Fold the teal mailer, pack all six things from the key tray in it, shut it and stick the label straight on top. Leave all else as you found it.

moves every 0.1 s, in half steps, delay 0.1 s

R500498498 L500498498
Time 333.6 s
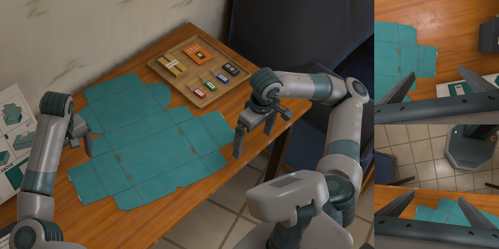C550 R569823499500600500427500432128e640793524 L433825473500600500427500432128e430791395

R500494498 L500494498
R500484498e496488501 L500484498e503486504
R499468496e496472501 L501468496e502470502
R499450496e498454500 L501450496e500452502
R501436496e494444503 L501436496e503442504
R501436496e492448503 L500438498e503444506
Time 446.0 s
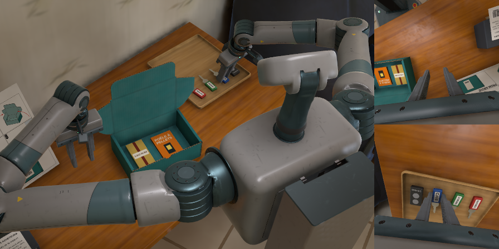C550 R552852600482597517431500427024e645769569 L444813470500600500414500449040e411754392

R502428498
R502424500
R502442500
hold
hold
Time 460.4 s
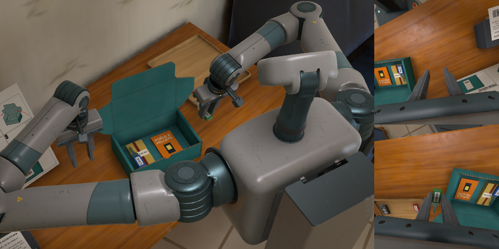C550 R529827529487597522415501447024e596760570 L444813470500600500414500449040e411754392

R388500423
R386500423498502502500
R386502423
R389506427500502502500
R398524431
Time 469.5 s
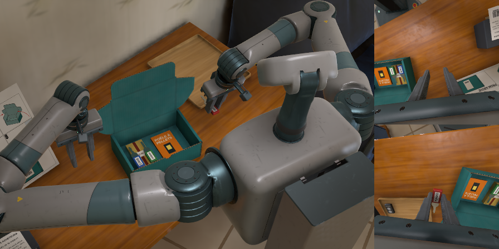C550 R534827534487597522416501446024e610760573 L444813470500600500414500449040e411754392

R395502412e344508469
R397508415500506502500e353512462
R411534428
R432568445
R461602465498502502500
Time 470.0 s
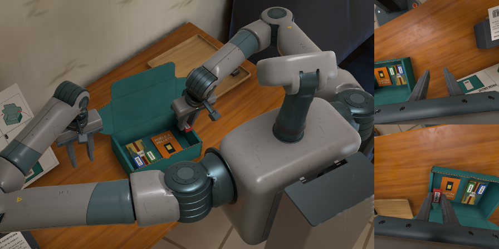C550 R514832518488597522414501449024e581764565 L444813470500600500414500449040e411754392

R484618484
R499600496
R504570499
R504538499
R504522497500500500514
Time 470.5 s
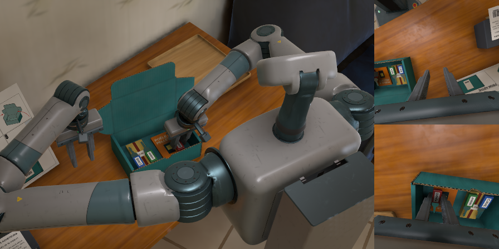C550 R512850516487597522414500449024e580776562 L444813470500600500414500449040e411754392

R502510500502500500511
hold
hold
hold
hold
R502444500
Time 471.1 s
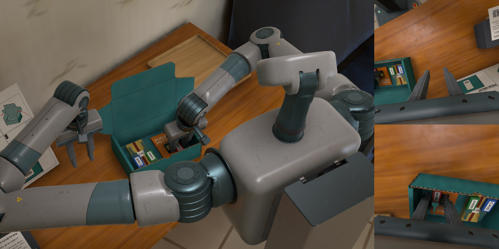C550 R512852516487597523414500449035e580777561 L444813470500600500414500449040e411754392

R504392501
R514356514
R535362532500498500500
R564402566500496500500
R588446597500494500520
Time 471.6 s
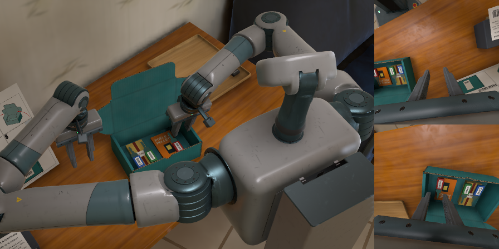C550 R516829521486596523414500448035e584762567 L444813470500600500414500449040e411754392

R607482616
R610496624498494500500
R605498629500494500500
R592500637500492500500
R579502645502492498500
